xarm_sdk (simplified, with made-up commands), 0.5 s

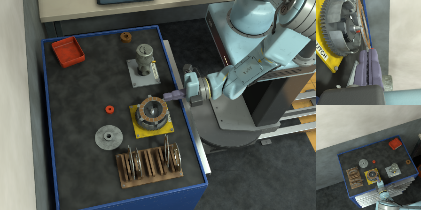R 438 282 71, 99 -1 -15, 15 6 99, 1. Camera 653 800 935, -18 -49 -85, -97 23 7
arm.set_servo_cartesian([437.7, 282.4, 71.0, 98.4, 3.4, 89.9])
arm.set_gripper_position(12)

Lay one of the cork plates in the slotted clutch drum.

arm.set_servo_cartesian([438.3, 279.9, 60.4, 96.8, 3.1, 89.9])
arm.set_gripper_position(0)
